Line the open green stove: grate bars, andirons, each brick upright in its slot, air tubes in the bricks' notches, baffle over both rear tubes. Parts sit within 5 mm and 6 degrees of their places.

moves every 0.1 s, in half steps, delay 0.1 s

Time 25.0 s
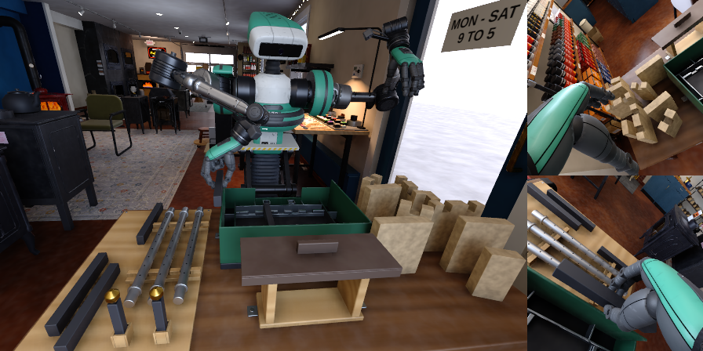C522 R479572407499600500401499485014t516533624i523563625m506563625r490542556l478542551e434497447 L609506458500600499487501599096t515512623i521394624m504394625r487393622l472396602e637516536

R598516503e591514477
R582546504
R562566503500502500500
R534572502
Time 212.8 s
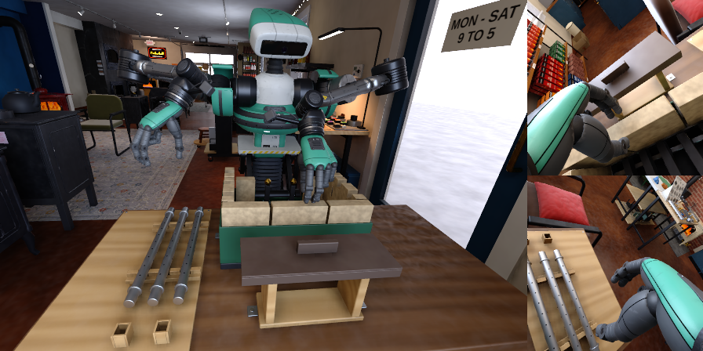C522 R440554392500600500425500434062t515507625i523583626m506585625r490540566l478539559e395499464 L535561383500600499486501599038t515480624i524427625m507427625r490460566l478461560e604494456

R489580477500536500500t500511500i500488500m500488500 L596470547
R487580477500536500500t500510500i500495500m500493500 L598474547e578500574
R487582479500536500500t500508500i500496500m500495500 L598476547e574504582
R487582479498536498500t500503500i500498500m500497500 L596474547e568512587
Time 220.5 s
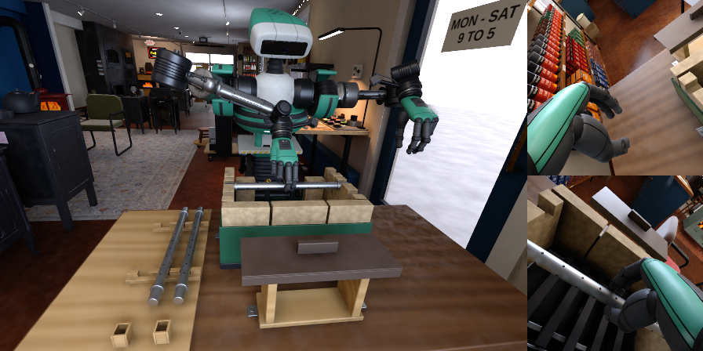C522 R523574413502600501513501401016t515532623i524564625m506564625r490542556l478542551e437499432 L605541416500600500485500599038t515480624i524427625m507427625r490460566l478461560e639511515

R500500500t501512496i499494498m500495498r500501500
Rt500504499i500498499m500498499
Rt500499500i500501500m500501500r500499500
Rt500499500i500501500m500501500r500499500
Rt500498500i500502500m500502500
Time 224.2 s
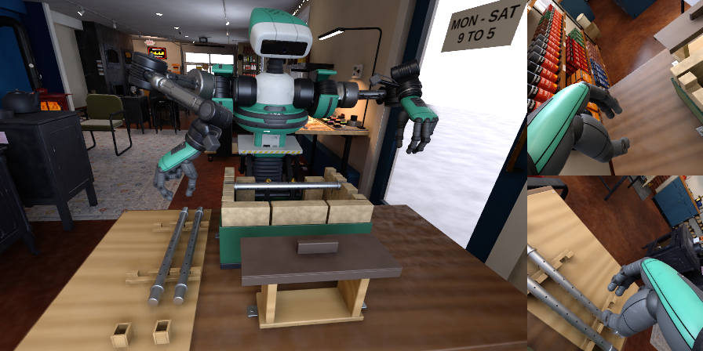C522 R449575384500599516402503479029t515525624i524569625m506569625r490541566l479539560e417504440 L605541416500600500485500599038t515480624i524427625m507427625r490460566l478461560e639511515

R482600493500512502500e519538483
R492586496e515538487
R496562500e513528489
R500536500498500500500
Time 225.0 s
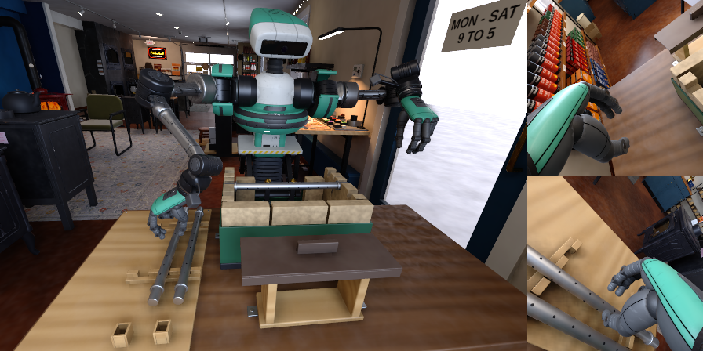C522 R445599383499599516401502487029t515525624i524569625m506569625r490541566l479539560e421513437 L605541416500600500485500599038t515480624i524427625m507427625r490460566l478461560e639511515

R500500500
R500510502
R500522504498500502500
R500532502
R500534502t500501500i500498500m500498500
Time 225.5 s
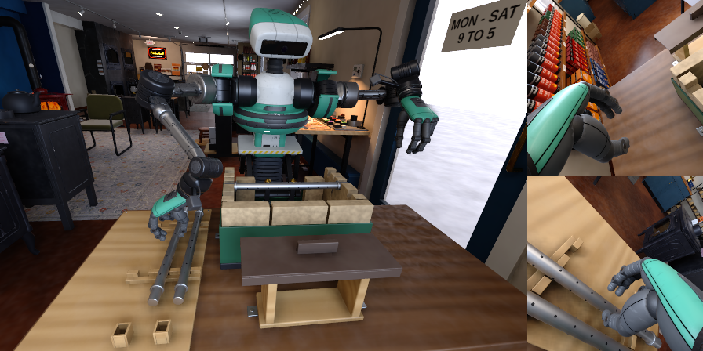C522 R445602383499599515401501487029t515525624i524569625m506569625r490541566l479539560e422515436 L605541416500600500485500599038t515480624i524427625m507427625r490460566l478461560e639511515

R500532502t500502500i500499500m500499500
R500524500t501508499i500496499m500497499r500500498l500501498
R500512500t500499500i500501500m500500501r500499500l501500500
Rt500504499i500497499m500497499r500500499l501500499
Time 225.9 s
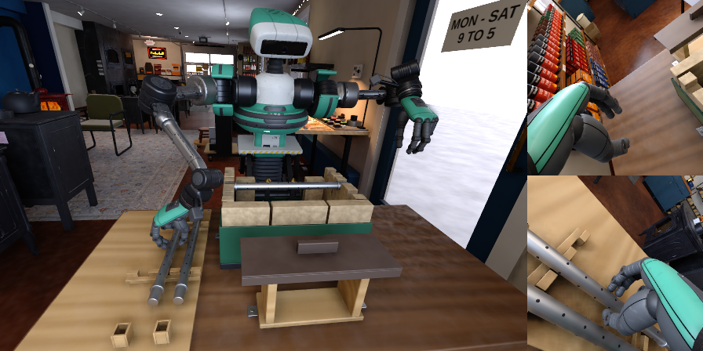C522 R445609383499599515401501487023t515529623i524566625m506567624r490541565l478539559e424517436 L605541416500600500485500599038t515480624i524427625m507427625r490460566l478461560e639511515

Rt501510497i499494499m500494498r500500497l500500498
Rt501510498i499494499l501500497
Rt501512497i499495499m500495498r500500497
Rt501512497i499495499r500500497l501501498
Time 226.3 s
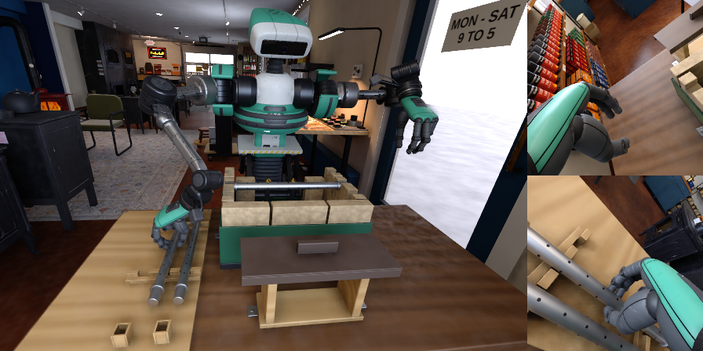C522 R445609383499599515401501487018t515531623i523564624m507564624r490540563l479539557e424517436 L605541416500600500485500599038t515480624i524427625m507427625r490460566l478461560e639511515

R500488500t501513496i499494498m499493498l500500498
R500474500t501514496i500493498r500500497l500500498
R500452500l500500498
R500430500m500493498r500501498l500501498
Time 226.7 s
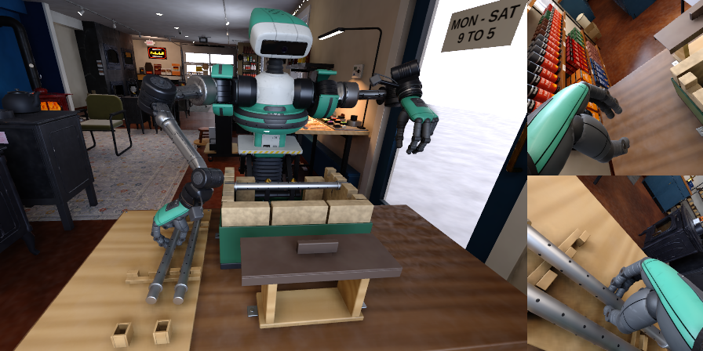C522 R445605383499599515401501487017t516532623i523563624m506564624r491540559l479539554e422515436 L605541416500600500485500599038t515480624i524427625m507427625r490460566l478461560e639511515

R502408500t501514496i499492498r499501498l500501498
R504394502500498500500m500492497
R512390503500494500500
R520392503500490500500t501515495r500501499l500501499
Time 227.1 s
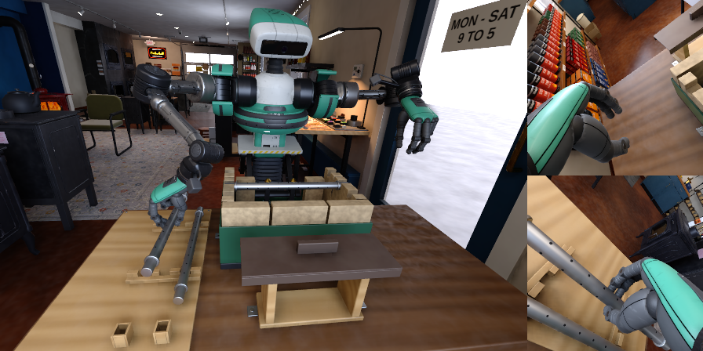C522 R446585383498599514401501486016t516532623i524563625m507563624r490541557l479540552e418506440 L605541416500600500485500599038t515480624i524427625m507427625r490460566l478461560e639511515

R534400504500480500500
R548412508500472500500e508456506 Le500500498
R561434511500468500500r500502499
R565458511500464500500
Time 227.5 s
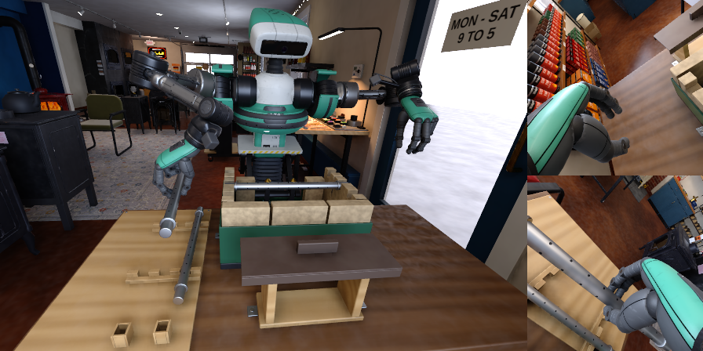C522 R454565384496599513405501469016t516532623i524563625m507563624r490542556l478541551e419497441 L605541416500600500485500599038t515480624i524427625m507427625r490460566l478461560e639511515

R567480511500462500500
R567492509500464500500
R567496509500464500500
R567496511500462500500
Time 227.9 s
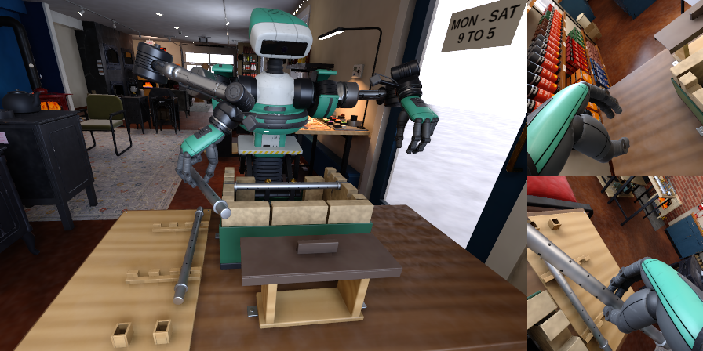C522 R469561387492599512417500444016t516532623i524563625m507563624r490543555l478541551e423495439 L605541416500600500485500599038t515480624i524427625m507427625r490460566l478461560e639511515

R567496513500462500500
R567496513500464498500
R565496511500464498500
R565494511500464500500
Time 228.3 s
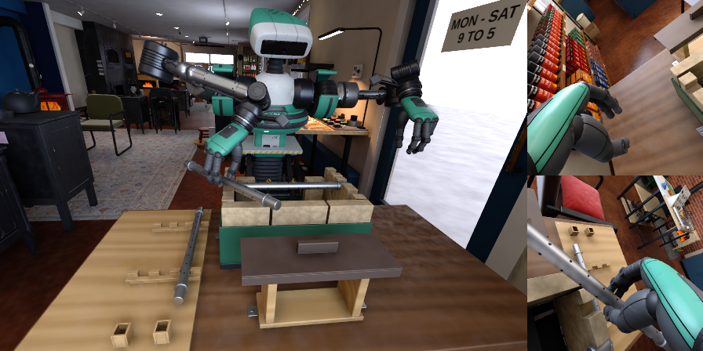C522 R483561389490599510436501423016t516532623i524563625m507563624r490543555l478541551e429494437 L605541416500600500485500599038t515480624i524427625m507427625r490460566l478461560e639511515

R565496511500462500500
R567496511500462498500e526488495
R567496511500464498500
R565494511498464500500
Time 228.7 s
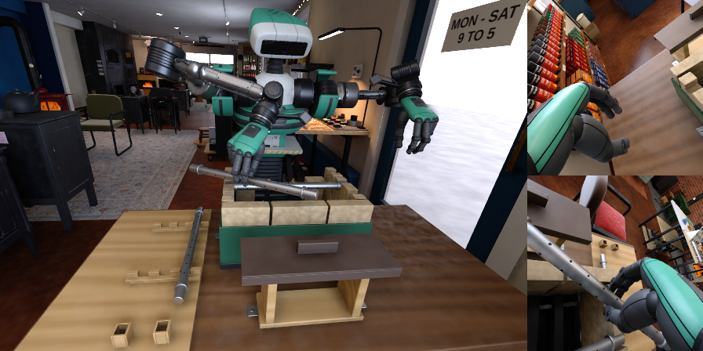C522 R498561391487599507460501408016t516532623i524563625m507563624r490543555l478541551e435492435 L605541416500600500485500599038t515480624i524427625m507427625r490460566l478461560e639512515

R565494511498462500500
R565494511500462500500
R565496513500464500500
R563496511500464500500
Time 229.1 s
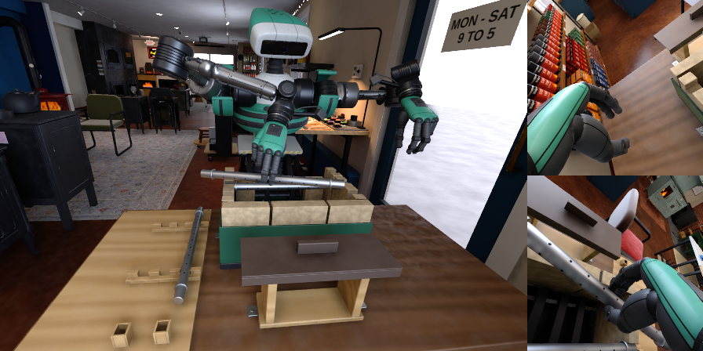C522 R512560393485599502488501401016t516532623i524563625m507563624r490543555l478541551e441491434 L605541416500600500485500599038t515480624i524427625m507427625r490460566l478461560e639512515

R559498509500468498500
R549500510500472498500
R530512506500482500500
R514520503500492500500
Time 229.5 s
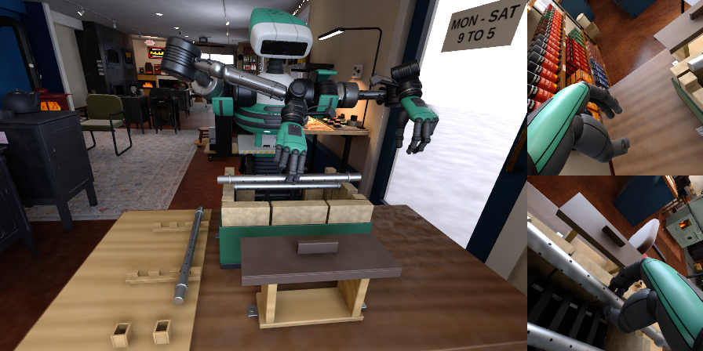C522 R524561395485599499511501401016t516532623i524563625m507563624r490543555l478541551e445493432 L605541416500600500485500599038t515480624i524427625m507427625r490460566l478461560e639512515

R504514500
R500504500
hold
hold
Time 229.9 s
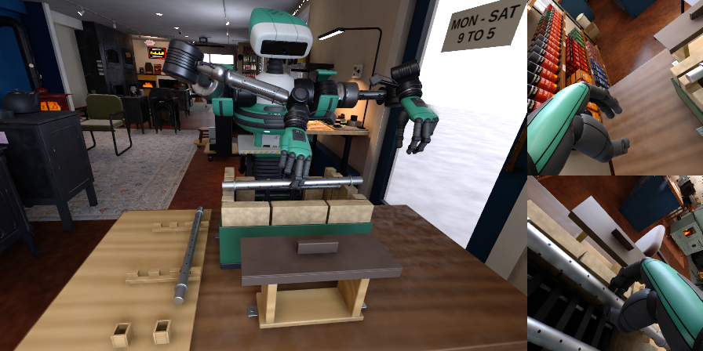C522 R525564395485599499512501401016t516532623i524563625m507563624r490543555l478541551e446494432 L605541416500600500485500599038t515480624i524427625m507427625r490460566l478461560e639512515

hold
hold
hold
R498496502
